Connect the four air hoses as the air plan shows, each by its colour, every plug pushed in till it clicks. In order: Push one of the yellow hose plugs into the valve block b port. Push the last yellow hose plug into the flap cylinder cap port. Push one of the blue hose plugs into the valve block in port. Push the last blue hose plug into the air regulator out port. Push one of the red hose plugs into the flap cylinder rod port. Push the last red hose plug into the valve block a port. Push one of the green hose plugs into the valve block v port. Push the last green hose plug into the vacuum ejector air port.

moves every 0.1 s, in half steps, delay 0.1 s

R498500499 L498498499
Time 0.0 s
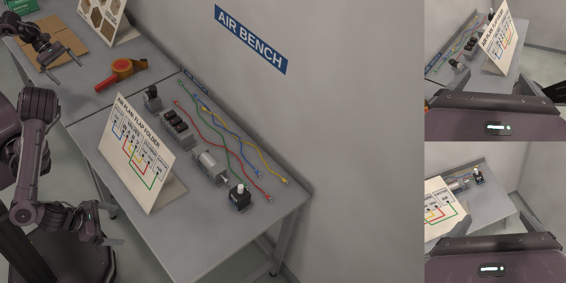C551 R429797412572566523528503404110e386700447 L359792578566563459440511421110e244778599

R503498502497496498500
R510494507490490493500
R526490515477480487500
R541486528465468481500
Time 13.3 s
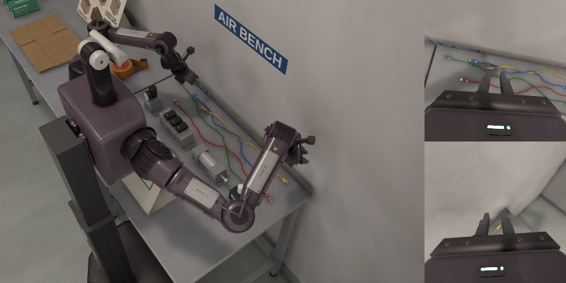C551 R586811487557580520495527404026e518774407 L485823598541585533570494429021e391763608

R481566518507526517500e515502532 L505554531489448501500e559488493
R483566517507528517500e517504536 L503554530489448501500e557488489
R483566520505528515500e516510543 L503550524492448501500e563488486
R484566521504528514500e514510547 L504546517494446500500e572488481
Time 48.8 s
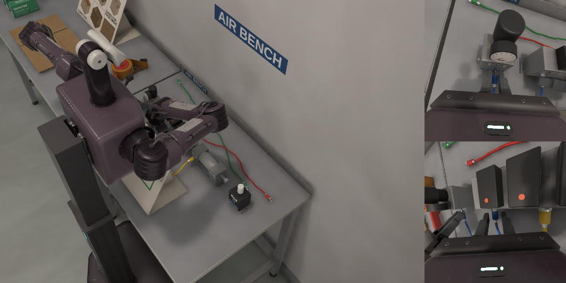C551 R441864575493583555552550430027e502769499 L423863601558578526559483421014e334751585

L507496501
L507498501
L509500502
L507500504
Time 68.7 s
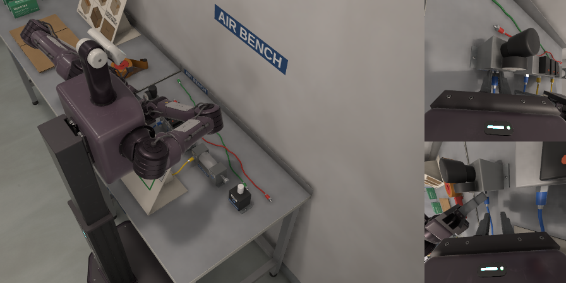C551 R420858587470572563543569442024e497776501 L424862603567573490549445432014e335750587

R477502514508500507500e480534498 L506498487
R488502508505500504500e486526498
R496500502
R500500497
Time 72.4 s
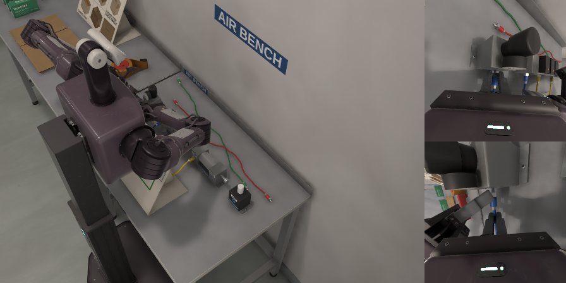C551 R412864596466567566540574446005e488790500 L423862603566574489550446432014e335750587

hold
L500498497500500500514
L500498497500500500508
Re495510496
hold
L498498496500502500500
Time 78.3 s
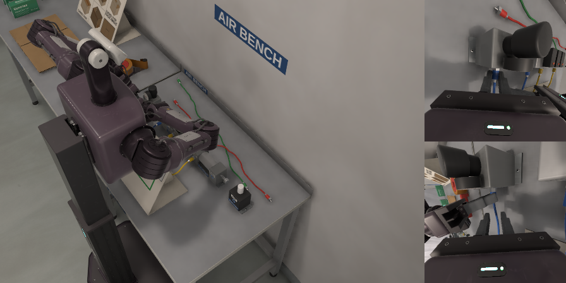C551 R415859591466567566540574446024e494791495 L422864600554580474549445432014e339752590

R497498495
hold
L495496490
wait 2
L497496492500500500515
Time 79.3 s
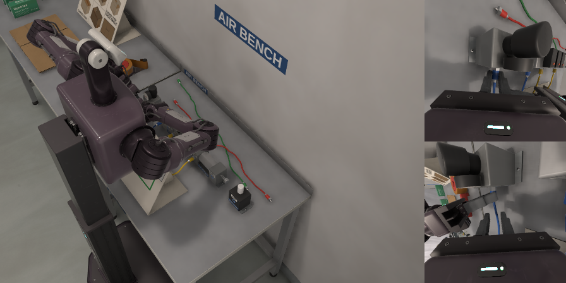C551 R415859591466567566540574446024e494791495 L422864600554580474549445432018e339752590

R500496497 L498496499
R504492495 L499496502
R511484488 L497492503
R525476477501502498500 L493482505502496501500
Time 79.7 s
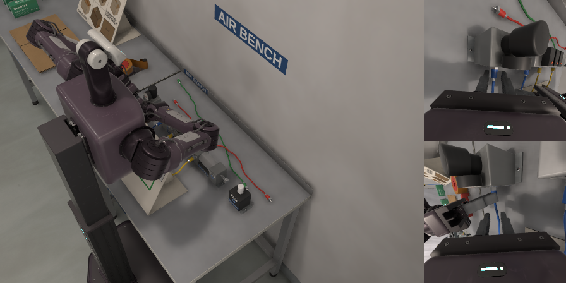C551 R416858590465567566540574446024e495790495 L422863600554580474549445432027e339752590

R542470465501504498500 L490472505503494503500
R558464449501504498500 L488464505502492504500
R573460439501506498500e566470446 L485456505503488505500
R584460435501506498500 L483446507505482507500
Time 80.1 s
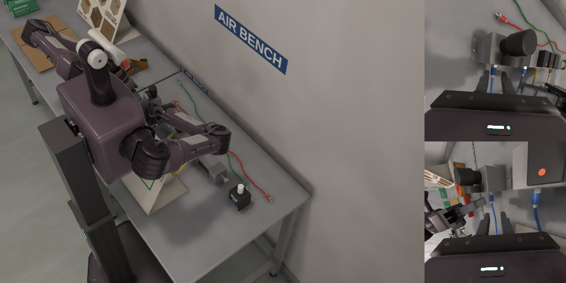C551 R426851582468566568539574446024e505787488 L419857602553582478554447434027e335749587

R589464432500506497503 L481438510505478507500e466478457
R589466432500506497500 L484436510505476510500e470484458
R589466429501508496500 L489438509505474512500e475484465
R592472429500512494500 L501446511505474512500e486494480
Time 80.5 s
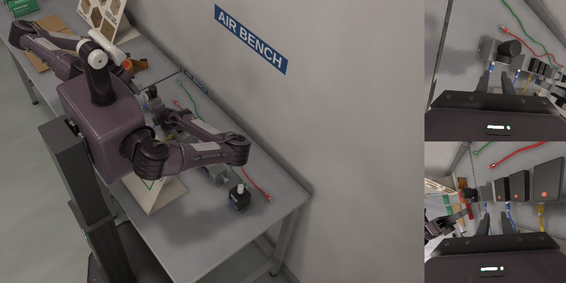C551 R446843567473567569538574444027e520779471 L416843605550586490568454443027e328744577

R595478429495518493500 L514454512504474514500
R596488427492526493500 L526464512504472514500
R599496427489532491500e515470423 L538472515504472514500
R600504425485538490500e510470437 L551480515505474515500
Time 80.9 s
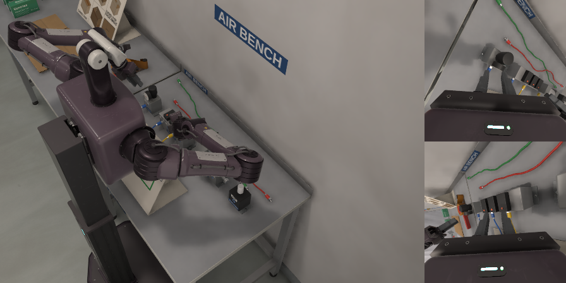C551 R467839551488570570532570435027e527772450 L420834608542591503583463458027e327743576

R601508424484544488500e504478447 L559486517504474517500
R603510422482546490500e500480455 L566492518502474515500
R603510422481546491500 L568496517502474515500
R604512421478546491500 L568500514501474517500
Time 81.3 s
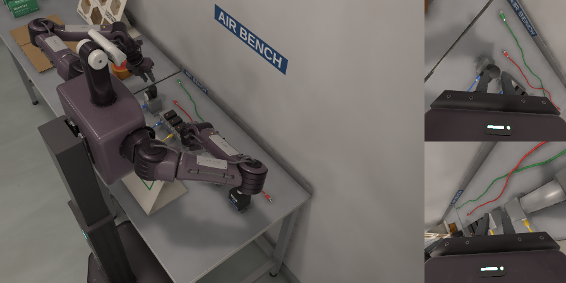C551 R490840534515579560513559420027e529766436 L434832612529595512593475475027e339751591

R602512420478546491500 L565504511500472516500
R602510420478546494500e504482490 L556514509501472514500
R602510420479546497500e501480493 L549524505501470511500e597524532
R604510418479546497500e499488492 L541534502499470510500e591510521
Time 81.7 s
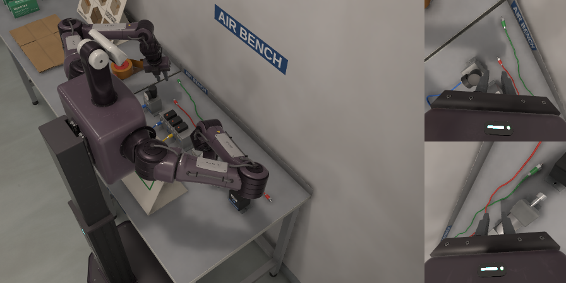C551 R512843517536585538486545412027e528763431 L448835615515598516599486496027e362760603

R601510418477546499500e500488494 L534542501499468510500e585504519
R600510420477546501500e503474503 L525552498499468510500e577500512
R598514421478546504500e505454515 L520560496499468507500e570502505
R589522429476544506500e506454532 L515562495500468506500e564504503
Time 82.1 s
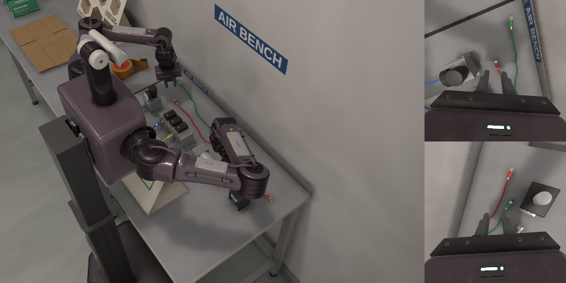C551 R535845500544589510455531416027e528758428 L455846616503598517598493521027e380761607

R577532440476544509500e506470548 L511562494499468504500e561502500
R565548450478544513500e507492559 L510554495499472504500e552508498
R551556463480540514500e506516563 L508546497499478504500e544516496
R535556475485534514500e503532561 L507538495499482502500e524510497
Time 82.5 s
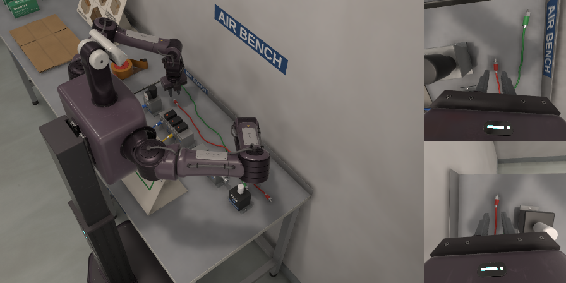C551 R552854488534592481428513432027e530752436 L458859615495599516590498543027e392762608

R522552484489526512500 L505528494499486502500e527518494
R511536491492518509500 L501516496499492502500
R502520494496510505500 L498510496500496500500
R500508497499504502500 L500502497500498500500
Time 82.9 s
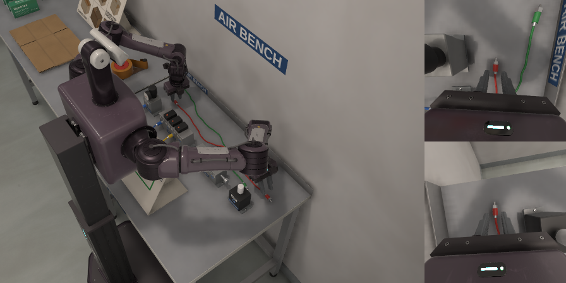C551 R556865485522592468416501446027e530758447 L459865614492599515586499551027e397765607

R500500497
R500498497500500500500
hold
hold
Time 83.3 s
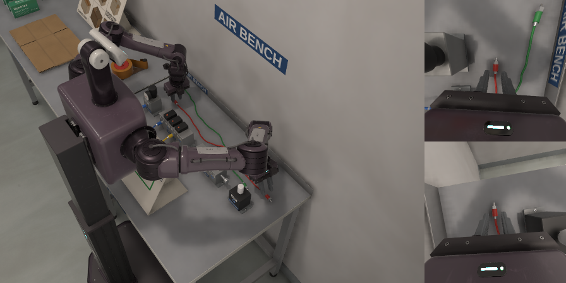C551 R557865485521592467415500447027e530759448 L459865614492599514586500551027e398766607

hold
R499498502 L499500502
hold
R500500500
L498498499
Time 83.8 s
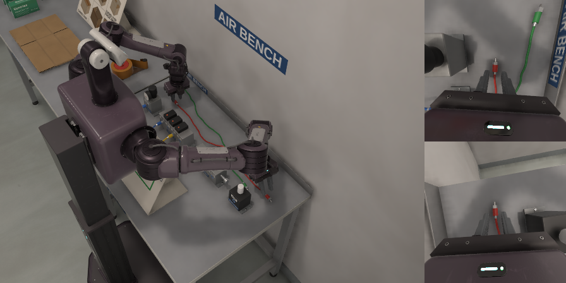C551 R557865485521592467415500447027e530759449 L459865615492599514586500551027e398766607

hold
R497498497
R497500497 L498500499
R500504497 L497506500
R501512496 L496514502
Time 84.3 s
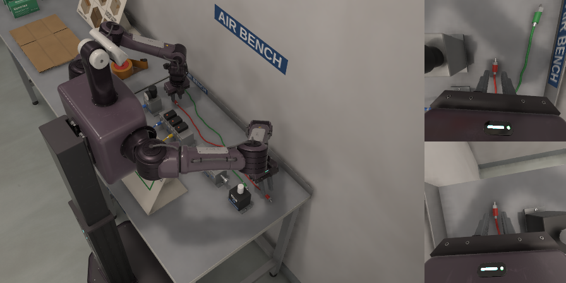C551 R557866485521592467415500447027e529759449 L459865615492599514586500551027e398766606

R501520493 L495522503500498500500
R502524491 L495526503
R504522493 L497524503
R502518494 L497518500
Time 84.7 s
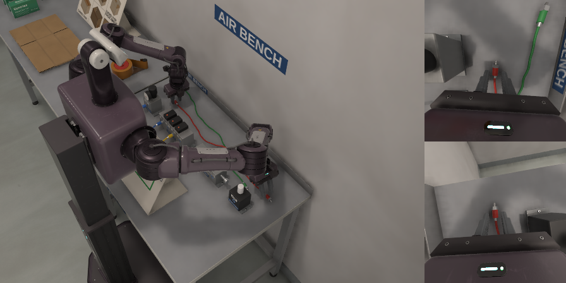C551 R557870484521592467415500447027e529762449 L459870616491599514585500552027e399768606

R500512494 L497510500
R498504496 L498504499
hold
hold
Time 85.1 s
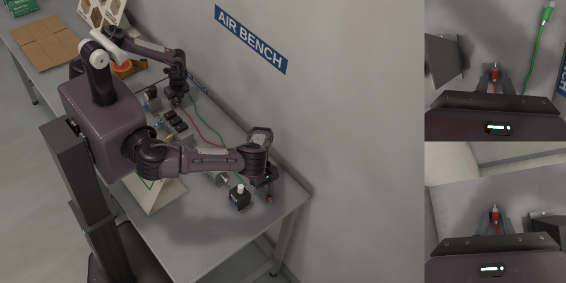C551 R558873483521592467415500447027e529763450 L459873616492599514585500552027e399769606

R498498499500500500473 L498498499500500500473
hold
R498500499
hold
hold
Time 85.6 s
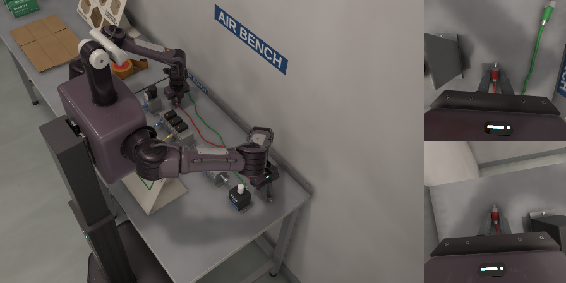C551 R558873483521592467415500447016e529763450 L458873616491599514585500552017e399769606

hold
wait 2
R497488497 L497490497
R497476497 L497476497500502500500
R495454496502498501500 L495452496
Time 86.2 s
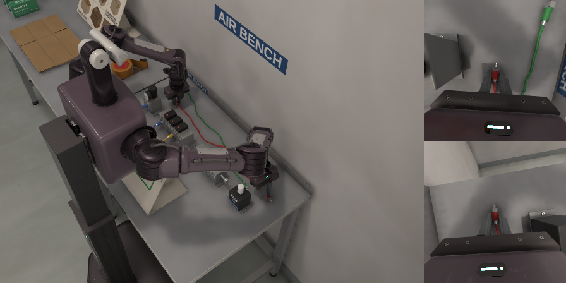C551 R558872483521592467415500447016e529763449 L458873616491599514585500552016e399769606

R492434493502496501500 L492432493500502500500
R491410495502494501500e504446474 L491410492498504499500e484446510
R488394492502492501500e500426476 L490394494498506499500e484422510
R487388491502490501500e494414476 L485388492497508500500e483416504
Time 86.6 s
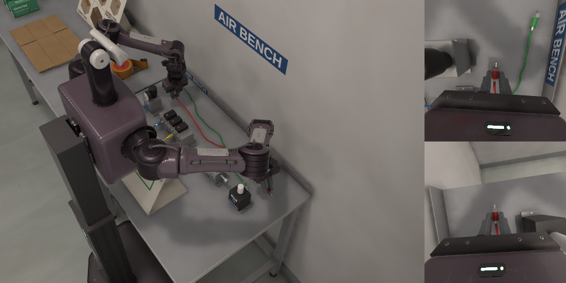C551 R557858483521593469417500444016e530754443 L458858615493599514587499550016e394761608

R482396490503488503500e487412475 L481394488496510499500e480422498
R473416485505482504500e485434463 L475414483494516498500e467436495
R465436480505474507500 L467434477491524498500e457454494
R453462475508464509500 L458460469489530498500e450472493
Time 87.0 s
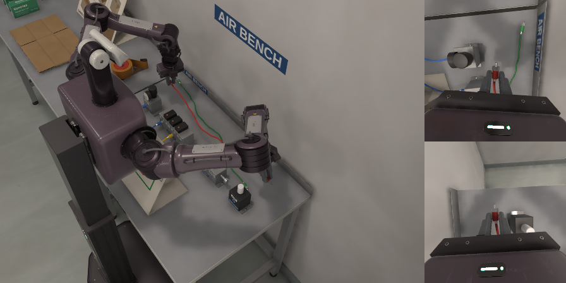C551 R553836481523594474424501435016e527736434 L454836613496599512591499542016e387745608

R444484470509456511500 L449484461486536498500e440492493
R438498467508452512500 L445498457484542497500
R434502469508450515500 L442504457484544497500
R431506469507448517500 L439506457483544498500
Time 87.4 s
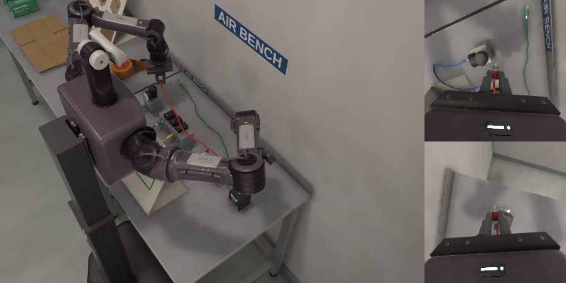C551 R541831474522597487448500414016e523736416 L443831605500600503599499515016e372743606

R433508468505448515500 L439508457483544501500
R437510469505450515500 L445510457483544504500
R440514474502452515500 L452514458485542505500
R445526487501456517500 L465526461485538505500
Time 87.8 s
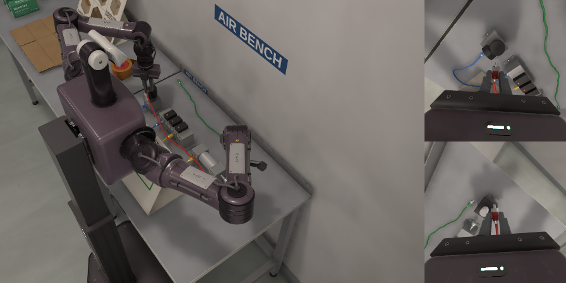C551 R526832468512599499486501401016e514744398 L430833596499599490598499481016e360748603

R453538499502462515500 L479538463485534505500
R461550514502468513500 L495550466488530505500
R466556526502472513500e528512532 L511556467490526505500
R467554535505474510500e529520539 L520554465495524503500
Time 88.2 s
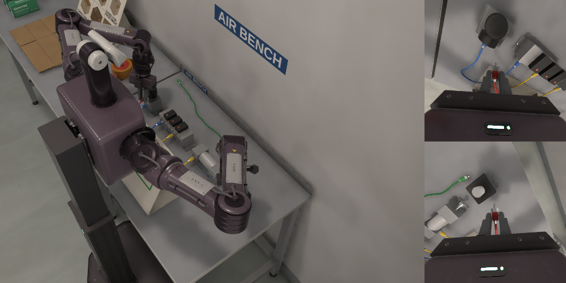C551 R516841468501600502516502401016e514748397 L425841587491598480589500455016e363749604

R467548540507476504500e528516538 L525546463500524500500
R463534545511478496500 L528534458504524495500
R459520549512478492500 L530522454508522491500
R458510554513478488500 L531512453513522488500
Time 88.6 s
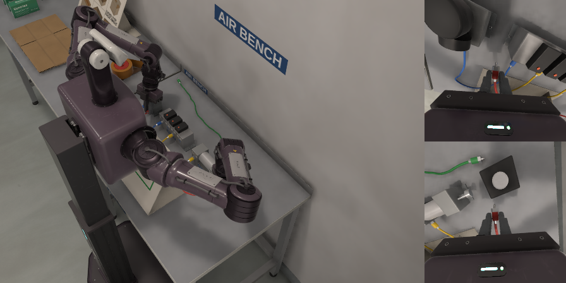C551 R508852477497600506534507406016e520751406 L431852579486597481579500439016e378749607

R457506555518480486500 L534506452515522486500
R458506554519482485500 L535506454515522483500
R462510549520482483500e512526529 L533512457516520482500e554502499
R470520540520486483500e505532518 L525520466517518480500
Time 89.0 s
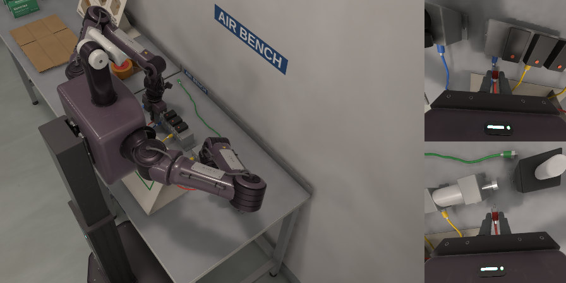C551 R499854489505598518550513414016e525754415 L439854569494600494568499426016e389750608

R476528530519492482500e501538511 L518528473516514479500e530528497
R486530519516496482500e499534502 L510530482513508482500e510542501
R492528509513500485500e491534486 L505528491512502484500
R496522502509502489500e489530477 L501522496508500488500
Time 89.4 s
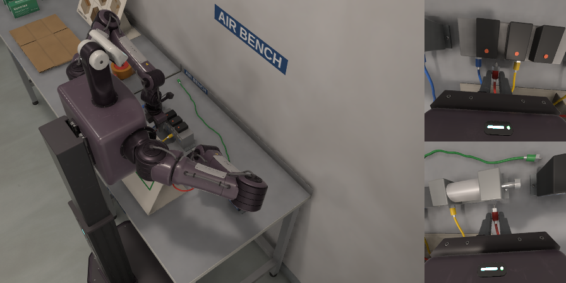C551 R494860497516593532558517421016e526761419 L444860563508600506559500420016e396755608

R500514497505502494500e489520482 L498514499505500494500
R500508497503500497500 L499506502503500497500
L498502499
hold
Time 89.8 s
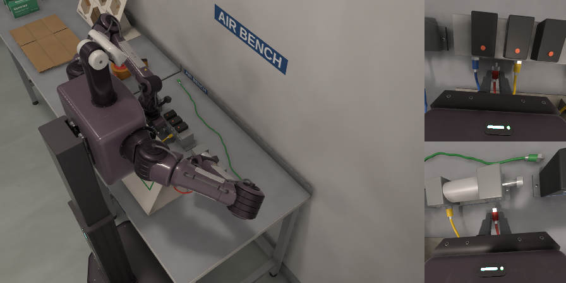C551 R494863497522591536559517421016e524766415 L444864562514598510559500420016e396758608

R498498499
hold
R503498500 L500498503
R504498501 L505498504
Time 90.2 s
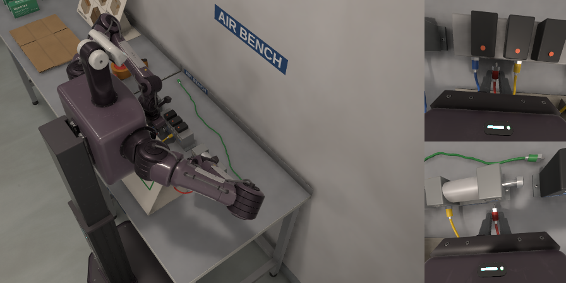C551 R494863497522591536559517421016e523766415 L444864562514598510559500420016e396758608

R506498502 L508498507
R508500507 L508498507
R508500507 L508498507
R509498505 L509498505
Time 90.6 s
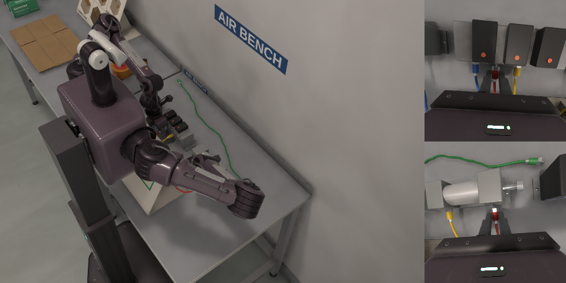C551 R496863498522591536559517421016e524766415 L446864564514598510559500420016e396758608

R513498509 L512498508
R518498510 L515500513501500498500
R522500514 L520500517
R525500517 L523500520
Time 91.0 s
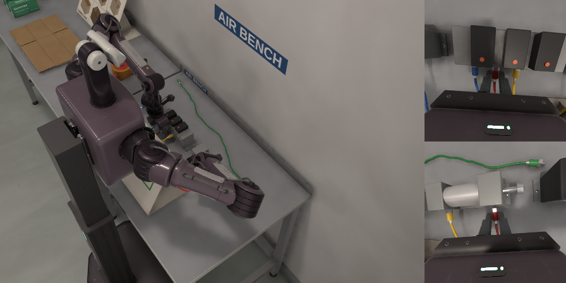C551 R497863499520591536559518421016e524765416 L447864564513599509559500419016e396757608

R527500518 L524500521
R524500515 L521500518
hold
R522500514 L518500516
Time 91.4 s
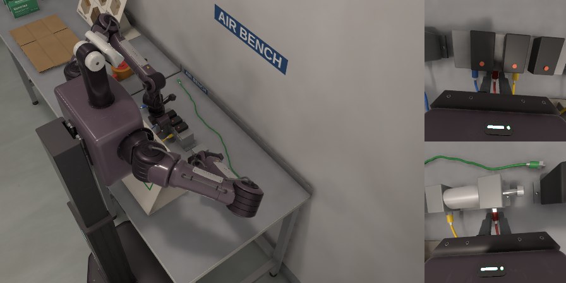C551 R498863499520591535559518421016e524765417 L448864565513599509559500419016e397757607

R513500509 L509500511
R504500501 L500500503
R497498497 L494500498
R494498495 L490500496
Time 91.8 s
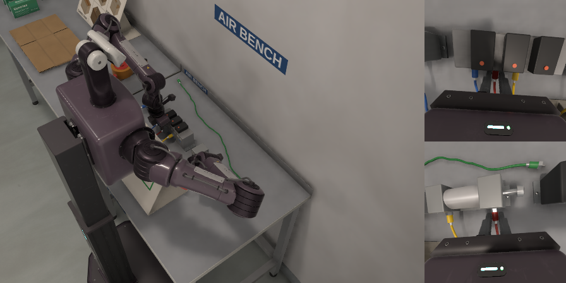C551 R498863499521591536559518421016e524766417 L448864565514599510559500419016e397758608

R492498493 L488498495
hold
hold
R495498496500500500515 L491498498500500500514
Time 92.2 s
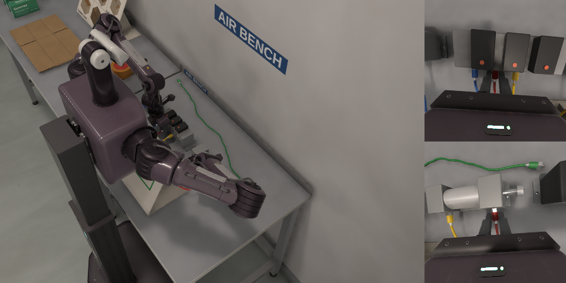C551 R498863499522591536559518421016e524766416 L448864565515598510559499419016e396758608

R497498495500500500511 L493498499500500500511
R498498496
L498498499
hold
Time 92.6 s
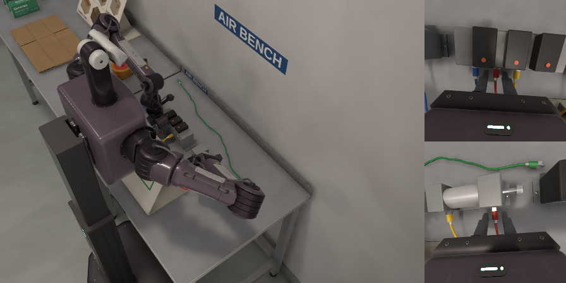C551 R497863499522591536559518421031e524766415 L447864565515598510559499419030e395758608

R502500501 L502500501
R499490502499502502500 L497492503500498500500
R494476500497504503500 L493478505500494500500
R489458501496506507500e508482521 L485460505501488498500
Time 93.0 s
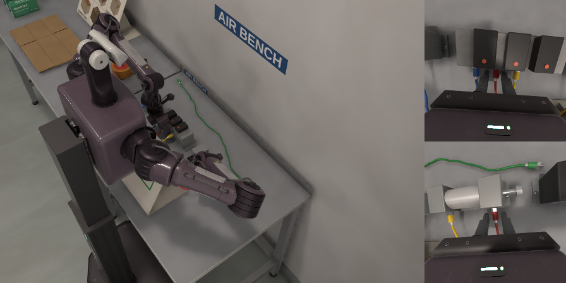C551 R497862499521591535558518420027e524765416 L447863565515598510560500420027e395757608

R489446501495510509500e515472532 L481444510503484497500
R497440500492518506500e518474543 L480432520504478495500
R508444499492526506500e516472549 L482428532505470497500
R523462499493538502500e516478554 L489440549504466498500e461472495
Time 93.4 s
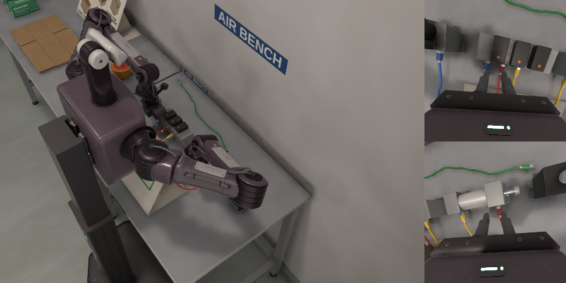C551 R496850500519593530548517414027e526761421 L444849569516598515571499430027e388752608

R537480498494546495500e511490563 L500454567501464498500e463478494
R543492500495550493500e513478570 L514474584500462500500
R548502500494554492500e507462586 L522494596500462500500
R551508497492554491500e503448593 L527504603500460500500
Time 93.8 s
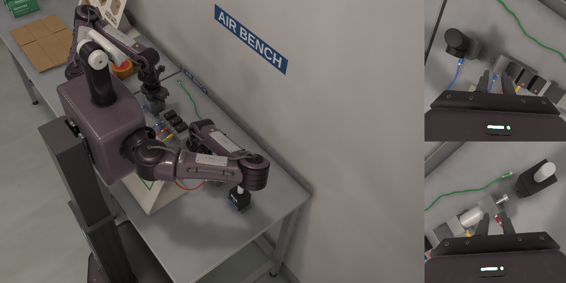C551 R505846499530594517515513402027e529756434 L445841586511597519588499453027e379747607

R551508497492554491500e496448590 L528506607500460500500
R549506495494556492500e488448583 L528506607500460500500
R548504494492556493500e482454578 L530508606500458500500
R549504495491554495500e480466568 L527512603501460498500
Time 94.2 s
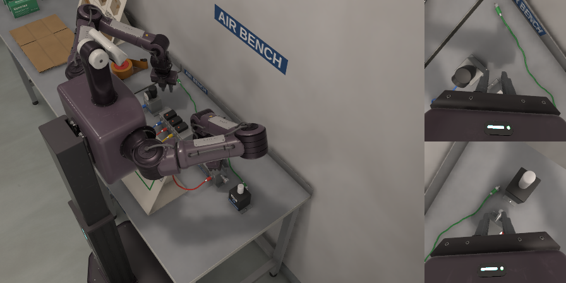C551 R517848499539592497474508404027e529745453 L452843610504598521599499483027e381747608

R549508495491554495500e484484555 L526516600501462498500
R545514497490554496500e489510546 L525528596500462500500
R542522497489552498500e489520546 L521542591498464499500
R538536496487550499500e486534552 L517554584497466500500
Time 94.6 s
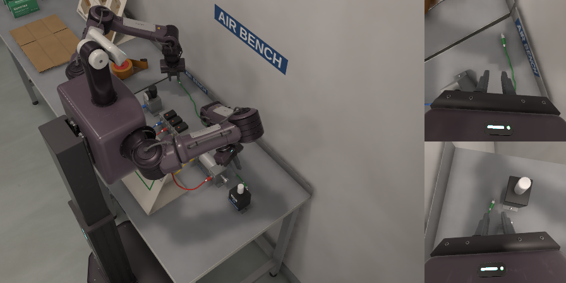C551 R527851499536589473437502423027e525741465 L458849633498598520599499513027e391749608

R528546498487548502500e482544556 L513558573497470500500
R520548499489542504500e479540554 L511554557498476499500
R516544500492534503500e482540545 L506544542500480497500
R508532499496522502500e488538529 L503528527500486497500
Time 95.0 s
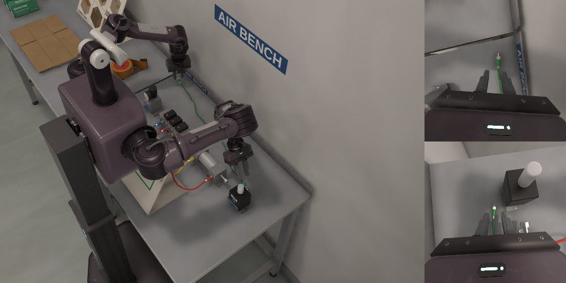C551 R534861499522586454414495449027e522749477 L461862649494598517594500534027e405757606

R504518495499512502500 L501514514
R501508496 L499504504500498500500
R500502497500502500500
hold
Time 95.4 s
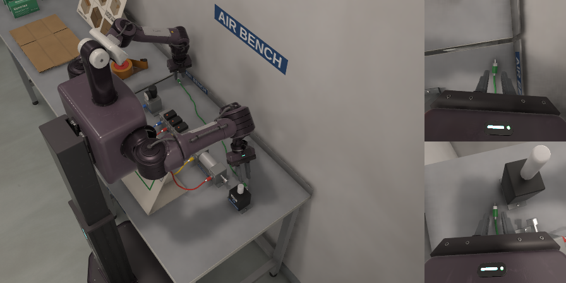C551 R535865499517586451410493457027e520754480 L461865652494599515592500539027e410761604

hold
hold
hold
R500498494
L500496494
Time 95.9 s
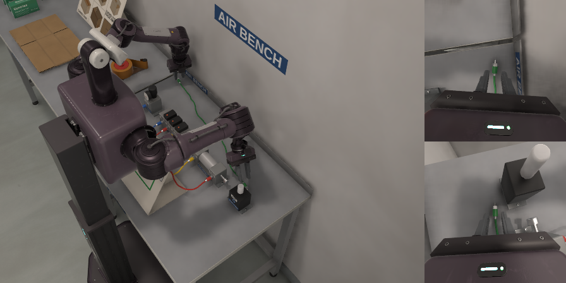C551 R535865500517586451410493457027e520754480 L461866652494599516592500539027e411761604

R501500496
hold
L498498496
hold
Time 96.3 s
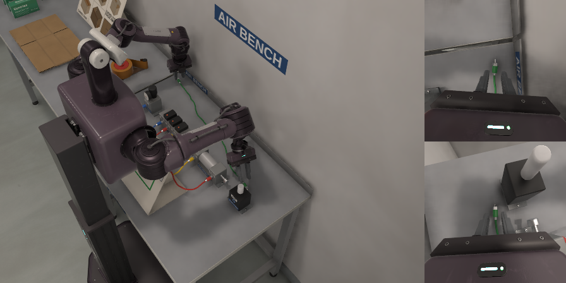C551 R535865499517586451410493457027e520754480 L461866652494599516592500539027e411761604

R498500496 L498500496
R500506494 L497504497
R501514493 L497512497
R501520490 L497522497
R502524489 L497524500
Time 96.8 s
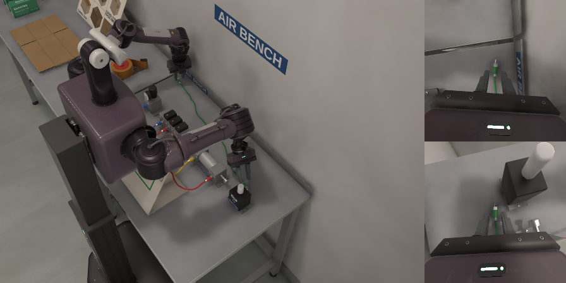C551 R535867499517586451410493457027e520755480 L461867652494599516592500539027e411762604

R502522489 L497522500
R501516490 L496516499
R501510493 L498510496
L498502496
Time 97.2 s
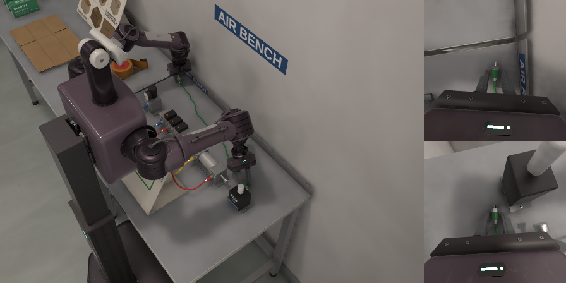C551 R536872497517586451410493457027e520759480 L461873653494599515592500539027e413766603

L498498496
R500500497500500500473 L497496497502500501473
hold
hold
